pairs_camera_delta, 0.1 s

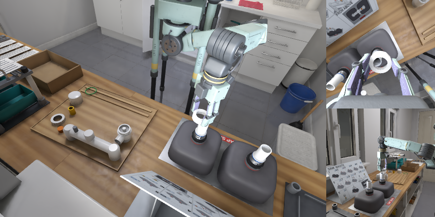R 130 19 603, -8 69 72, -52 -64 56, 54. Base. Camera 659, 7 -69 -72

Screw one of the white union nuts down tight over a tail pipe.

position x=+17 y=+11 z=+4 rotation rx=-0.2 ry=-1.5 rz=-2.0 grip=-9 | base forward=+0 left=+0 turn_left=+0.0
